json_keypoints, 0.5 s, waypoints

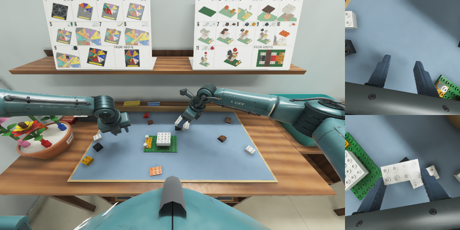R 537 -54 91, 20 37 -91, 87 -48 -1, 62. L 472 248 83, 30 12 -95, 37 -93 0, 42. Base. Head 0 42. Camera 113 0 511, 74 0 -67, 0 -100 0
{"right": {"points": [512.9, -98.7, 199.6, 500.5, -34.2, 91.1, 572.6, -74.1, 90.4]}, "left": {"points": [436.0, 233.1, 196.0, 484.1, 218.6, 82.6, 460.9, 276.6, 82.5]}, "base": [0.0, 0.0, 0.000], "head": [0.000, 0.732]}

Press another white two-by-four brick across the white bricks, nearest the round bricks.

{"right": {"points": [467.3, -18.6, 210.3, 436.2, 36.2, 101.9, 508.3, 26.6, 100.8]}, "left": {"points": [448.3, 342.6, 187.5, 493.5, 335.2, 72.3, 458.9, 387.2, 72.3]}, "head": [0.002, 0.732]}
